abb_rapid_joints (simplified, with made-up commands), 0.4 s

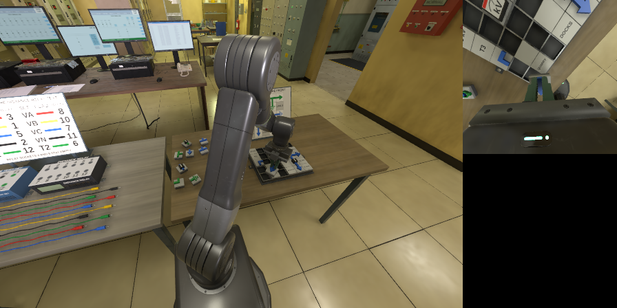R joints 44 35 93 0 52 9, 349 -367 899, 0 0 -100, -79 -61 1, 9. Torso joints 422. Base. Head -16 43. Camera -90 -25 1469, 70 -20 -69, -28 -96 0
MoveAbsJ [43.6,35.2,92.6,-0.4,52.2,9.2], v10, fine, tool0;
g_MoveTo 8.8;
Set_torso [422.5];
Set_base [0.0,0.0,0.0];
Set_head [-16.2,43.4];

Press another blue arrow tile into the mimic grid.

MoveAbsJ [46.5,40.3,84.1,-0.4,55.6,-30.8], v150, fine, tool0;
g_MoveTo 0.0;
Set_base [0.2,0.0,0.0];
